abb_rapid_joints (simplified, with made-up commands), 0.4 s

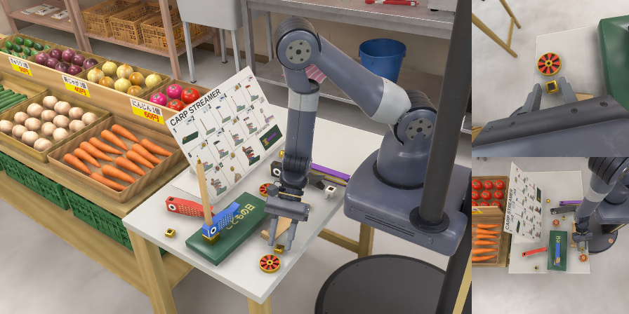R joints -38 56 118 110 40 9, 259 326 25, -14 66 -74, 98 20 -1, 38. Torso joints 487. Base. Camera -238 1032 948, 53 -61 -59, -79 -60 -10
MoveAbsJ [-37.9,56.4,117.8,109.8,39.9,8.9], v10, fine, tool0;
g_MoveTo 37.9;
Set_torso [487.1];
Set_base [0.0,0.0,0.0];

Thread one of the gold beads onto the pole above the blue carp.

MoveAbsJ [-38.7,57.7,117.1,111.7,39.7,7.5], v30, fine, tool0;
Set_base [-0.2,0.2,0.0];
